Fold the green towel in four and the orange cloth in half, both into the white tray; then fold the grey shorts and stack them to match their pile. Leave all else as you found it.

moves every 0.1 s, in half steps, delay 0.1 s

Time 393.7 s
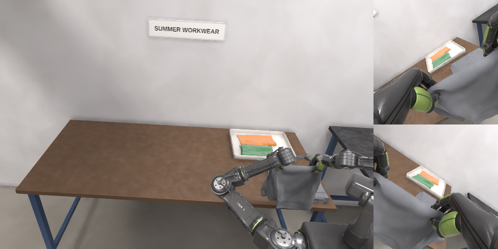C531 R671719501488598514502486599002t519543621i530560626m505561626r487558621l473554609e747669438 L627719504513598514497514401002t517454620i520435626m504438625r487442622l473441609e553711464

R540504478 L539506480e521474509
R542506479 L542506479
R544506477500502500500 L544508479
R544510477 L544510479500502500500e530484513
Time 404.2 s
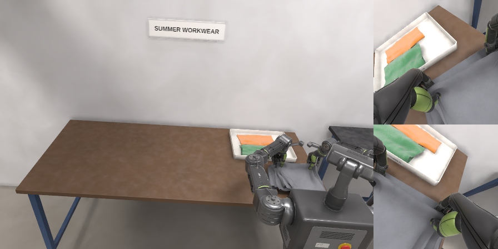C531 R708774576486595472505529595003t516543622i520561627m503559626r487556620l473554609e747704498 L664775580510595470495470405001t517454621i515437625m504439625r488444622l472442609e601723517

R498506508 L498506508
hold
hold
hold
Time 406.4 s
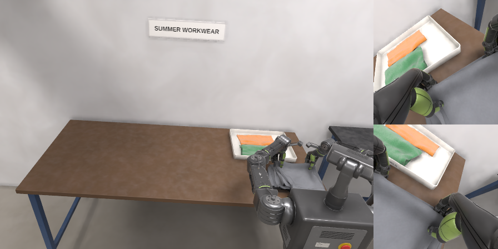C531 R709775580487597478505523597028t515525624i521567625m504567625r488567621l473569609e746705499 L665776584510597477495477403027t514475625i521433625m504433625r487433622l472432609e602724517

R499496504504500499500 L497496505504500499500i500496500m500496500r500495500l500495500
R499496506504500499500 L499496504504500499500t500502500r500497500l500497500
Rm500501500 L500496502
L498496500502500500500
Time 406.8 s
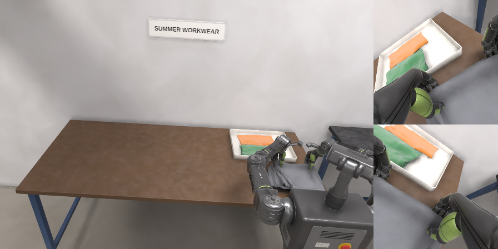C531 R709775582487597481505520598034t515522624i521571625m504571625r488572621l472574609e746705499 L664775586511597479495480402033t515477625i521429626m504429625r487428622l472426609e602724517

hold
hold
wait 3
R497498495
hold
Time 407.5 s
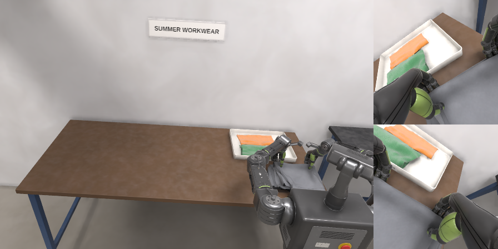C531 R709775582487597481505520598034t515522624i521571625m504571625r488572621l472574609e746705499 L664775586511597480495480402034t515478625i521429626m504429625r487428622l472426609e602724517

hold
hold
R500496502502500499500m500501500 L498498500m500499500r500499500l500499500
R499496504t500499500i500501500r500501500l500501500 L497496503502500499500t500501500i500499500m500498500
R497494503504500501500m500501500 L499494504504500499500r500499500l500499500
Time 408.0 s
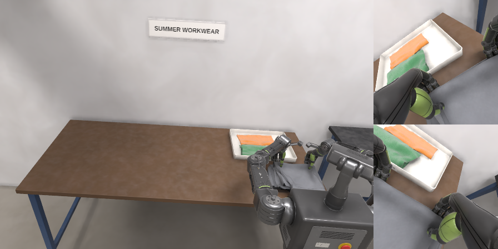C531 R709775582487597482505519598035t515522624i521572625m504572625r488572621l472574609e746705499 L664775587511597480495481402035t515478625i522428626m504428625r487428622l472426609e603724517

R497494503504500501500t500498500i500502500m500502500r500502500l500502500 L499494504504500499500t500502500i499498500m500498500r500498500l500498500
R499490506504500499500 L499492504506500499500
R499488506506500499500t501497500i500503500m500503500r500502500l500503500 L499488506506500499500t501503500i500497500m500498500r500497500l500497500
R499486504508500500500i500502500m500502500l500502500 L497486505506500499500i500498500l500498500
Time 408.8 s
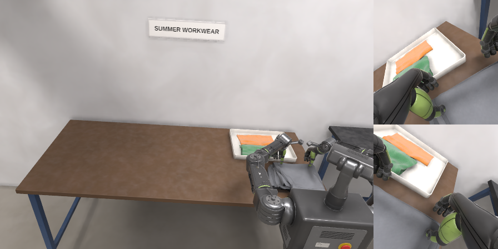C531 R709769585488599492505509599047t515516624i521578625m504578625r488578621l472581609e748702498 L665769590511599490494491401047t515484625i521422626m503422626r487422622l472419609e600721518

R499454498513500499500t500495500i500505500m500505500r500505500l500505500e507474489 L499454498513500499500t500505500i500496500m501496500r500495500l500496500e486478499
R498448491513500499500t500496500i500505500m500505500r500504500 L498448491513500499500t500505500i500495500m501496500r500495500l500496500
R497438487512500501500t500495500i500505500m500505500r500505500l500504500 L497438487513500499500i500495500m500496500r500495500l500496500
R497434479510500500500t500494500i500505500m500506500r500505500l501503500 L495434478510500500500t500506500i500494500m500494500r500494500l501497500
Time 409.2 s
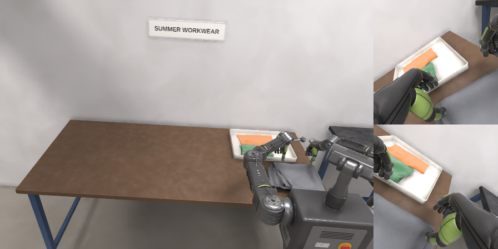C531 R709759585488599501505500600058t515510624i521584625m504584625r487584621l472586609e751696494 L665759589512599500494500400058t515490625i521417626m504417626r487416622l472414609e596716518

R497432470511500498500i500504500r500505500l500504499 L497430470510500500500i500495500l500496499
R498438467511500498500t500494500i500505500m500505500r500505500l501503499e518466473 L496440466508500500500t500506500i500494500m500494500r500495500l500495499
R496448466508500500500t500495500i500505500m500505500r500505500l500504499e517470473 L496452466508500500500t500506500i500494500m500494500r500494500l500494498
R496458466t500495500i500505500m500505500r500505500 L494460466t500505500l500495498
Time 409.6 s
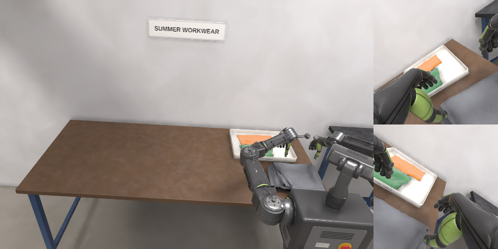C531 R709746579488599508505492600071t515504625i521590625m504590625r487591621l473591608e756689487 L664746583512599507495508400072t515496625i521409626m504409626r487409622l472407608e590711517

R496466464502500499500t500495500i500505500m500505500r500505500l500505498 L496466462502500499500t500505500i500496500m500495500r500495500l500496498
R495470462 L496470462
R495474460502500500500t500496500i500504500m500504500r500504500l500505498 L497474460502500500500t500504500i500496500m500496500r500496500l499494498
R495478460 L495480460e486486497
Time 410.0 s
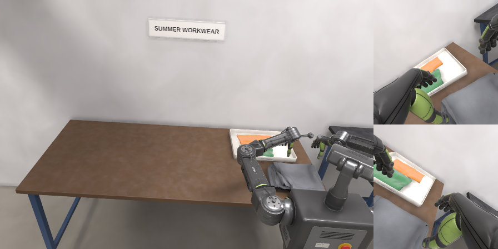C531 R708740571489599510505491599082t515498624i521595626m504595625r487596622l473594607e760686481 L664739576513599509495510401082t515502625i521405626m504404626r487404622l473406607e586708516

R496484462502500500500t500497500i500503500m500503500r500503500l499505498 L495484462502500500500t500503500i500497500m500497500r500497500l500495498e486488497
R498488467 L496488466e488492497
R496492472 L494492472e492496498
R496494483 L496494483e496498499
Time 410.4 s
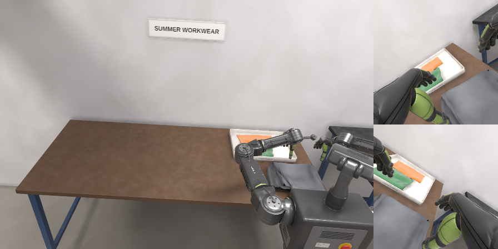C531 R708737564488599511506489599088t515495624i521598626m504598625r487599622l472599605e763684477 L663737569513599510495511401088t515505625i521402626m504402626r487401622l472401605e583706516

L497498493e500500500
hold
hold
hold
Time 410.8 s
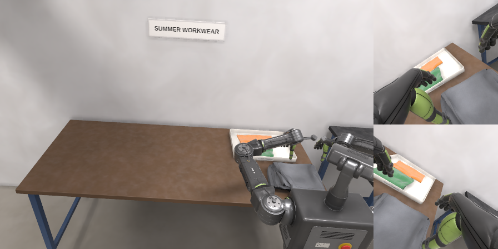C531 R708737564488599511506490599088t515495624i521598626m504598625r487599622l472599605e764684477 L663737568513599510495510401088t515505625i521402626m504402626r487401622l472401605e583706516

hold
L499498496
hold
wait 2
R498498481t500499500i500501500m500502500r500501500l500501500 L496498481t500501500i500499500m500499500r500499500l500499500
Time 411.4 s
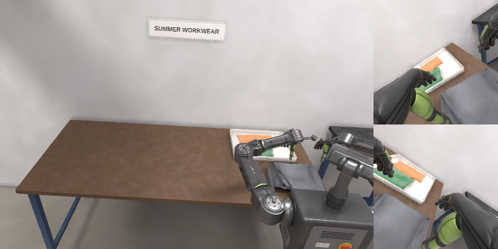C531 R708737563488599511506490599088t515495624i521598626m504598625r487599622l472599605e764684477 L663737568513599510495510401088t515505625i521402626m504402626r487401622l472401605e583706516

R496498462t500497500i500503500m500504500r500503500l500502499 L496498462t500503500i500497500m500497500r500497500l500498499
R496496446 L494498447
R494496437t501497500i500503500m500504500r500504500l500503498e520496468 L494498439t501503499i500497499m500496499r500496499l500497498
R493498433e520496466 L493498433m500497500
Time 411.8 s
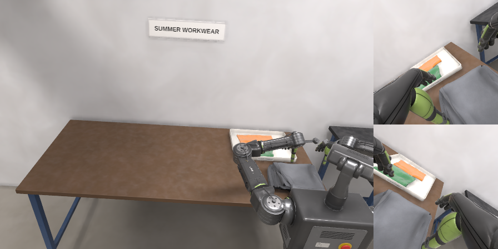C531 R707737553488599511506489599095t515492624i521602625m504602625r487602622l472601604e768684471 L663737558513599510495511401094t515508624i521398626m504398625r487398622l472399604e580706515

R494498431t500497499i500503499m500503500r500504500l500503498e520500466 L494498429t500503499i500497499m500496500r500496500l499497498
R495498431 L494498431m500498500l499496498
R495500435t500497499i500503499m501503500r500503500l499505497 L492498437t500503499i500494498m500498500r501497500e493490496
R494498445 L494498445l499496498e497488497
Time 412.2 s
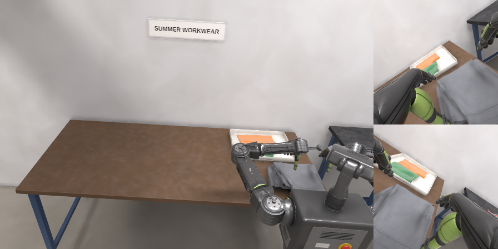C531 R706737539488599511506489599096t515489623i522605624m504605625r487606622l473600604e772685463 L662737544513599510495511401096t515511623i521397625m504395625r487394622l472397603e578705514

R496498456m500501500 L494500455500500502500l500498499
R495498476 L496498474
L498498491
R496498499
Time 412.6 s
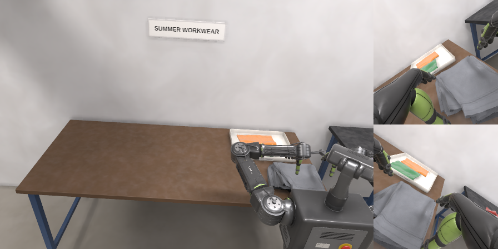C531 R706737533488599511506490599096t515488623i522606624m504606625r487607622l473601604e774685461 L662737538513599510495511401096t515512623i521396625m504394626r488393621l472396602e578703514

hold
hold
hold
hold
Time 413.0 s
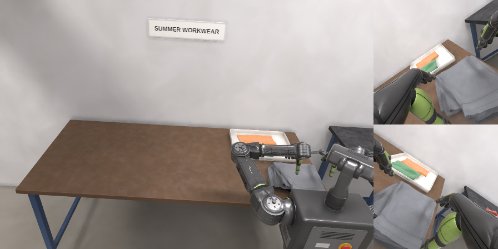C531 R706737534489599511506490599096t515488623i522606624m504606625r487607622l473601604e774685461 L662737538513599510495510401096t515512623i521396625m504394626r488393621l472396602e578703514

R499498498
hold
hold
hold
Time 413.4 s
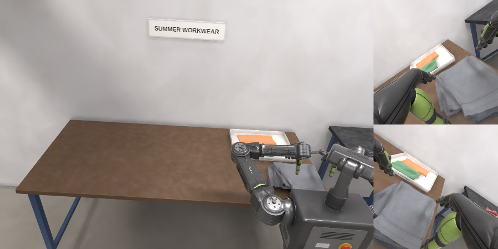C531 R706737534488599511505490599096t515488623i522606624m504606625r487607622l473601604e774685461 L662737538513599510495510401096t515512623i521396625m504394626r488393621l472396602e578703514

hold
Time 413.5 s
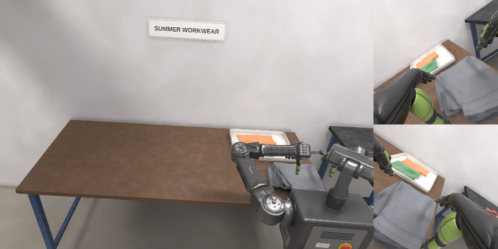C531 R706737534488599511505490599096t515488623i522606624m504606625r487607622l473601604e774685461 L662737538513599510495510401096t515512623i521396625m504394626r488393621l472396602e578703514

hold
hold
hold
hold
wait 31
done
